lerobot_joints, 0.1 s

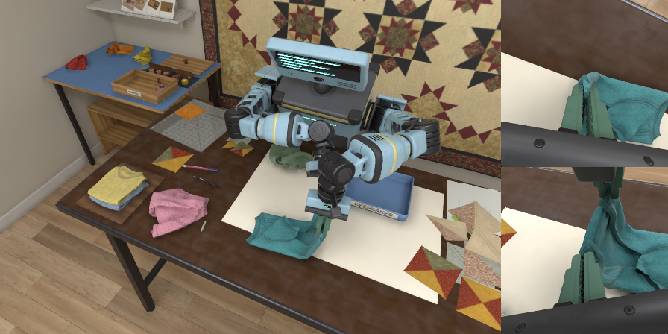R joints 129 -2 -78 90 -121 77 60, 537 176 152, 59 41 -69, 56 -83 -2, 3. L joints 151 23 -114 68 -70 81 51, 656 192 143, 23 3 -97, 19 -98 1, 7. Torso joints 349. Base. Camera 1233 281 900, -65 -35 -68, -47 89 -1
{"right_j1.pos": 128.6, "right_j2.pos": -2.0, "right_j3.pos": -77.9, "right_j4.pos": 89.8, "right_j5.pos": -121.4, "right_j6.pos": 76.7, "right_j7.pos": 60.4, "right_grip.pos": 2, "left_j1.pos": 151.3, "left_j2.pos": 23.4, "left_j3.pos": -114.4, "left_j4.pos": 68.3, "left_j5.pos": -70.1, "left_j6.pos": 81.4, "left_j7.pos": 50.5, "left_grip.pos": 6, "t1.pos": 348.9, "forward.pos": 0.0, "left.pos": 0.0, "turn_left.pos": 0.0}

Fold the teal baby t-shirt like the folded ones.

{"right_j1.pos": 129.9, "right_j2.pos": 1.0, "right_j3.pos": -78.6, "right_j4.pos": 93.7, "right_j5.pos": -122.9, "right_j6.pos": 80.2, "right_j7.pos": 67.3, "right_grip.pos": 0, "left_j1.pos": 151.2, "left_j2.pos": 19.8, "left_j3.pos": -113.8, "left_j4.pos": 66.7, "left_j5.pos": -70.5, "left_j6.pos": 80.9, "left_j7.pos": 52.8, "left_grip.pos": 6, "t1.pos": 350.5, "forward.pos": -0.1, "left.pos": -0.1, "turn_left.pos": 0.0}
